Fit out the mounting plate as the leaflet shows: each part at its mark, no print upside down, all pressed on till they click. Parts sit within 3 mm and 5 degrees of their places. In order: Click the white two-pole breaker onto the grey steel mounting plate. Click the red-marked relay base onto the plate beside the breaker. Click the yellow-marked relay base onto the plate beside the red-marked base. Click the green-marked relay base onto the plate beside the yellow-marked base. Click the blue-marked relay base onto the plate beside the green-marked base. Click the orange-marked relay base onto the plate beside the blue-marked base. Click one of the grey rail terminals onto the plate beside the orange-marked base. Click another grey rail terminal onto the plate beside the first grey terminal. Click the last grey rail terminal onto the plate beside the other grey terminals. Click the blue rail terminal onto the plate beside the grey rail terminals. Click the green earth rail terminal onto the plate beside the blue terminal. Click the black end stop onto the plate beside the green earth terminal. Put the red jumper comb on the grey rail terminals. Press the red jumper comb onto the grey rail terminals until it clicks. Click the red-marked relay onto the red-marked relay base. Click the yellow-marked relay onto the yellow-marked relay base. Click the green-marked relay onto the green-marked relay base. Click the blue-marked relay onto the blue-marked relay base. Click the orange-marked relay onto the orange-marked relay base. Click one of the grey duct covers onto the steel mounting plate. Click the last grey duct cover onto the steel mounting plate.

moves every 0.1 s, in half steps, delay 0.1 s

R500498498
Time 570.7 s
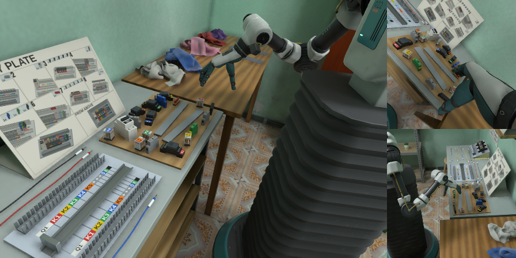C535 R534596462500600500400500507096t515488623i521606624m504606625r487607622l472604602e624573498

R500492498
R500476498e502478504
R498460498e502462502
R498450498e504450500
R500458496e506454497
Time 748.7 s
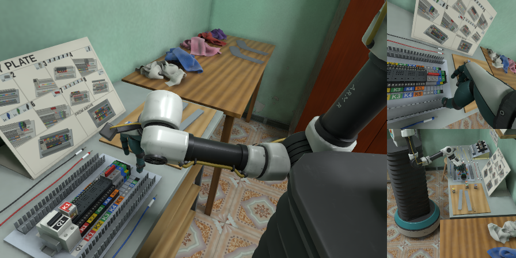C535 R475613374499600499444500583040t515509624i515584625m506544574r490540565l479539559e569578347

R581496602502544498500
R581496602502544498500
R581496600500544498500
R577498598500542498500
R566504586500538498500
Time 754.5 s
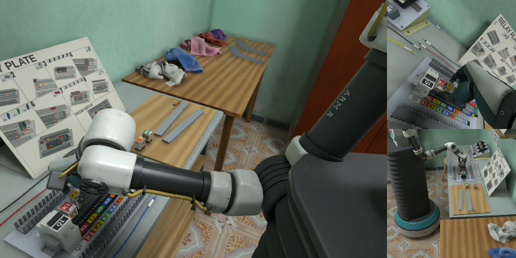C535 R447614341500600500408500539014t515525624i515564625m507545563r490543556l478541551e548578322

hold
hold
R502496498
R504496500
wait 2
R502496498
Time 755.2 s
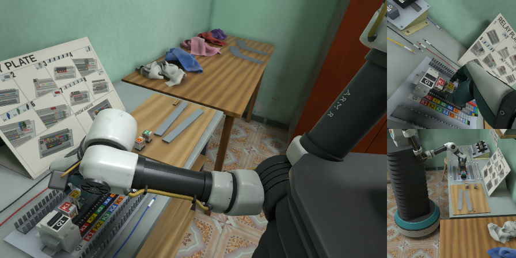C535 R448614341499600499408500539014t515525624i515564625m507545563r490543556l478541551e549578322

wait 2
R500498498
R500500498502500498500
R500506500
R500510498
R502508498
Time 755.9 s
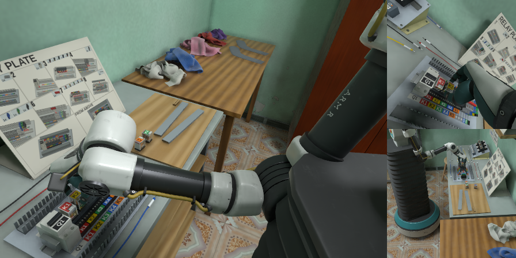C535 R448615341500600500408500539014t515525624i515564625m507545563r490543556l478541551e549578322

hold
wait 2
R500504496
R501504494500498500500
R501504492
R501504492
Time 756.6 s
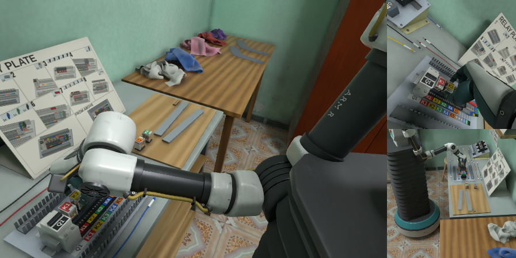C535 R448615341500600500408500539014t515525624i515563625m507545563r490543556l478541551e548578322

R499504492
hold
R501504492
hold
R500506496
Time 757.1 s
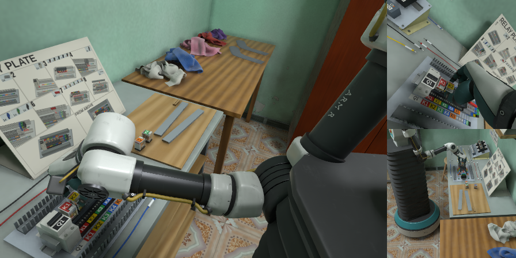C535 R447615340500600501408500539014t515525624i515564625m507545563r490543556l478541551e548578321

R502506500
R504504502
R505504505
hold
hold
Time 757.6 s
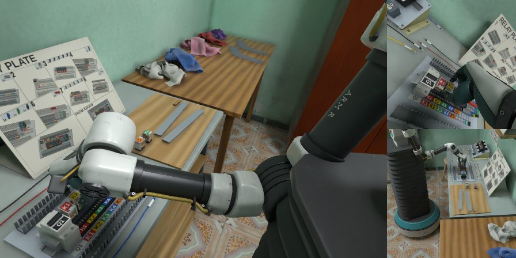C535 R447615341500600501408500539014t515525624i515563625m507545563r490543556l478541551e549578322

hold
R502504496
R503504494498502500500
hold
R503504492
hold
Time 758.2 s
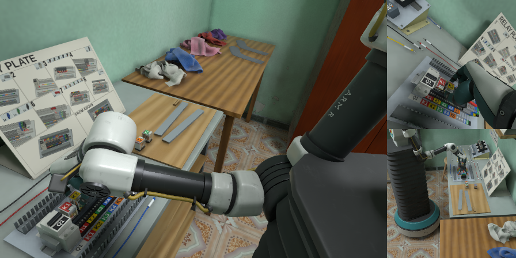C535 R448615341500600500408500539014t515525624i515564625m507545563r490543556l478541551e549578322

R505504493
R505504493500500498500
hold
R502500498
R502498500
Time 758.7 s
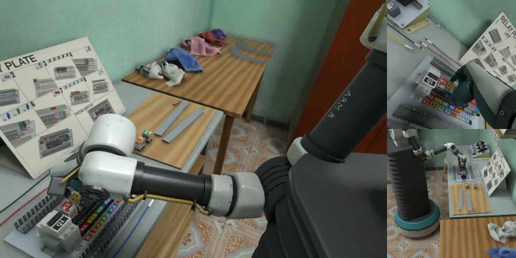C535 R448616340500600500408500539014t514526624i515564625m507545563r490543556l478541551e549578321

R502498502
R502496502
hold
hold
hold
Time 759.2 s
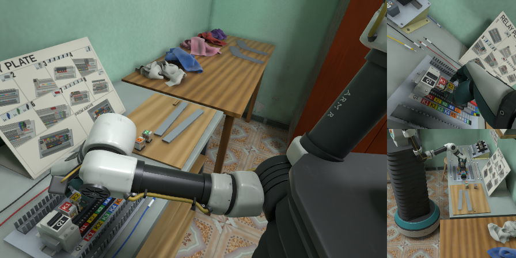C535 R448616341500600500408500539014t515526624i515564625m507545563r490543556l478541551e549578322

R500506498t502521494i504479493
R500514498t502522493i504478492
R502520498t502523493
R502526498
hold
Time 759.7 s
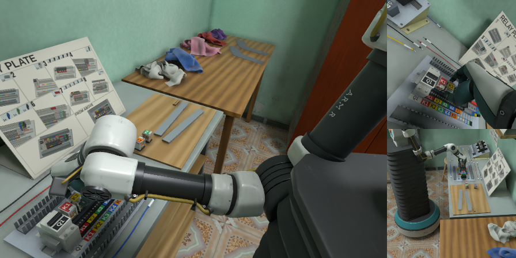C535 R448617341499600500408499539013t514526624i516563625m507545563r490543556l478541551e549578322

R502524498
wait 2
R504516498t501512498i501489497
R504510498t500501500i500500501
R502504498t500498500i500502500
R504498500t500496500i500504500
